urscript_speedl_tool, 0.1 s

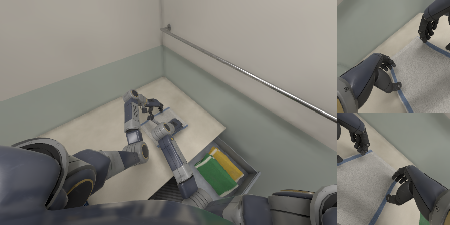R 20 648 335, -4 99 10, 65 -4 76, 52, tips 15 14 124, 21 80 125, 4 80 125, -13 81 121, -28 83 109. L -85 649 459, 8 99 -6, -85 4 -52, 51, tips 15 -14 124, 21 -80 125, 4 -80 125, -13 -81 122, -28 -83 109. Base. Head 9 54. Camera 1525, 0 81 58, 100 0 0

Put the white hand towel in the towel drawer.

speedl(in_tool([-0.001, 0.004, 0.028, 0.00, 0.00, 0.00]), a=5) # right
rq_move(118) # right
set_thumb([0.000, 0.000, 0.000]) # right
set_index([0.000, 0.000, 0.000]) # right
set_middle([0.000, 0.000, 0.000]) # right
set_ring([0.000, 0.000, 0.000]) # right
set_little([0.000, 0.000, 0.000]) # right
speedl(in_tool([-0.006, -0.005, 0.029, 0.00, 0.00, 0.00]), a=5) # left
rq_move(118) # left
set_thumb([0.000, 0.000, 0.000]) # left
set_index([0.000, 0.000, 0.000]) # left
set_middle([0.000, 0.000, 0.000]) # left
set_ring([0.000, 0.000, 0.000]) # left
set_little([0.000, 0.000, 0.000]) # left
set_base([0.000, 0.000, 0.00])
set_head([0.00, 0.00])
